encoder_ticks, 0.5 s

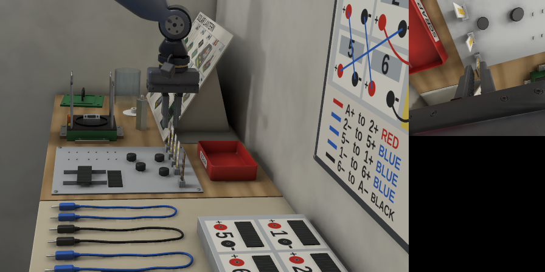R joints 12 57 63 0 59 78, 614 -113 876, 0 0 -100, -100 -1 0, 13. Torso joints 520. Base. Camera 425 -1413 1283, 19 93 -31, 98 -18 7
2179,2701,2768,2047,2722,2934,13,520,0,0,2048

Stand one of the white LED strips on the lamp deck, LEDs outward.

2179,2702,2768,2047,2722,2934,0,520,0,0,2048
